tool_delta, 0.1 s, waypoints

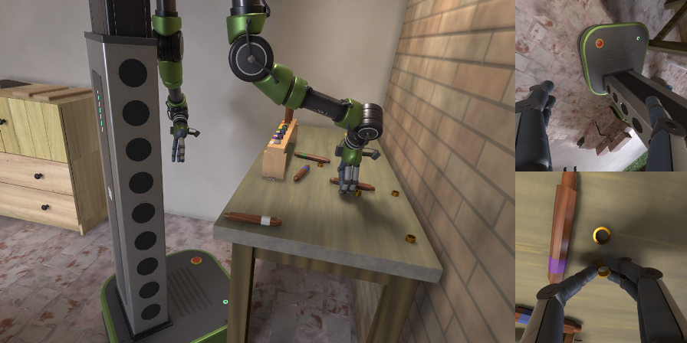R 300 400 857, 0 100 -1, 5 -1 -100, 9, tips 0 -13 143, 12 12 145, -12 15 146. L -293 492 1218, 2 92 -38, 38 -36 -85, 126, tips 0 75 145, 12 -74 147, -12 -74 147. Base. Camera 1181, 3 39 92, 100 -8 0

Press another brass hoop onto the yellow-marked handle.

R492448437501500500491t500524487i500481491m500476489 L499500500500500502500 B500500500
